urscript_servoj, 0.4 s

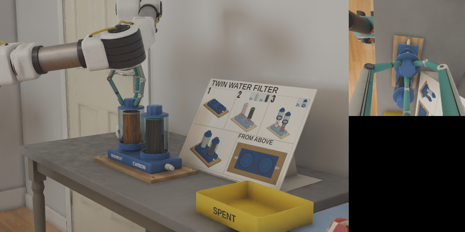R joints 109 56 -82 100 -81 106 -106, 511 -238 199, 0 0 -100, 88 -47 0, 40, tips 0 -26 199, 23 15 199, -23 13 199. Torso joints 250. Camera -491 -1642 444, 63 75 -17, 76 -65 -1
servoj([1.8973, 0.9697, -1.4268, 1.7441, -1.4082, 1.8554, -1.8497])
rq_move(196)
set_thumb([0.000, -0.026, 0.199])
set_index([0.023, 0.015, 0.199])
set_middle([-0.023, 0.013, 0.199])
set_torso([0.250])

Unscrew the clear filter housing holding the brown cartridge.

servoj([1.8565, 0.9611, -1.3685, 1.7371, -1.4263, 1.8813, -2.7972])
rq_move(218)
set_thumb([0.000, 0.006, 0.188])
set_index([-0.014, -0.014, 0.180])
set_middle([0.018, -0.006, 0.181])
